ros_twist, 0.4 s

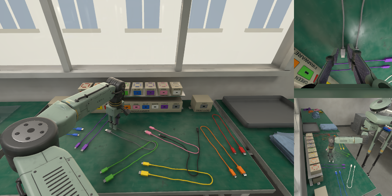R 745 331 37, 3 15 -99, -98 22 0, 26. Base. Camera 242 22 567, 82 21 -54, 25 -97 0

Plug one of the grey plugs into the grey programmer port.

twist: {linear: {x: 0.001, y: 0.000, z: -0.035}, angular: {x: 0.00, y: 0.00, z: 0.00}}
gripper: {position: 0.026}
cmd_vel: {linear: {x: 0.000, y: 0.000}, angular: {z: 0.000}}
